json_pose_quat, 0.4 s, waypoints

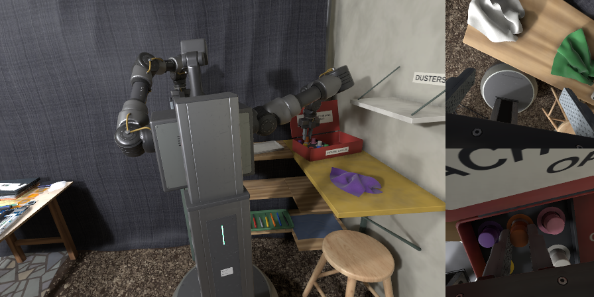R 340 -657 82, 14 0 -99, -3 -100 0, 21. L 554 24 294, 0 0 -100, 0 -100 0, 110. Base. Camera -802 112 548, 91 -20 -36, -25 -97 -8
{"right": {"position": [0.340, -0.657, 0.082], "rotation": [0.000, -0.998, 0.013, -0.069], "gripper": 0.021}, "left": {"position": [0.554, 0.024, 0.294], "rotation": [0.001, 1.000, 0.000, 0.001], "gripper": 0.110}, "base": [0.000, 0.000, 0.000]}

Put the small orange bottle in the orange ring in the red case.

{"right": {"position": [0.339, -0.657, 0.066], "rotation": [0.002, -0.998, 0.011, -0.068], "gripper": 0.011}, "left": {"position": [0.554, 0.025, 0.294]}}
